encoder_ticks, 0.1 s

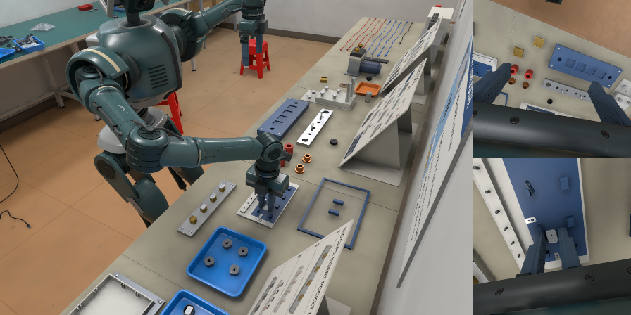R joints 82 33 -100 81 -95 75 -34, 520 -178 19, 0 0 -100, 99 -13 0, 19. L joints 118 48 -86 118 119 -103 74, 344 172 322, 0 0 -100, 0 100 0, 110. Torso joints 373. Base. Camera 740 -846 725, -33 73 -60, 92 40 -3
2980,2429,912,2974,973,2900,1666,19,3389,2594,1074,3386,3400,879,2887,110,373,0,0,2048

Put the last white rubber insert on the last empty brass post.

2987,2431,915,2979,976,2907,1656,27,3389,2594,1074,3386,3400,879,2887,110,373,0,0,2048
